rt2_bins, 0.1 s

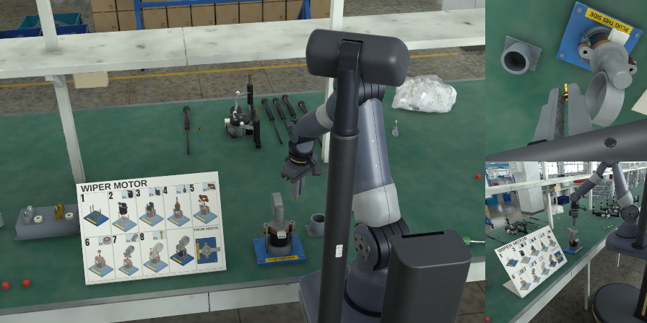R 458 116 206, 9 2 -100, -62 79 -4, 8. Base. Camera -940 446 1200, 84 -10 -53, -13 -99 -2

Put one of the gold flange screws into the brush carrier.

0 123 132 129 128 131 132 255 128 128 128
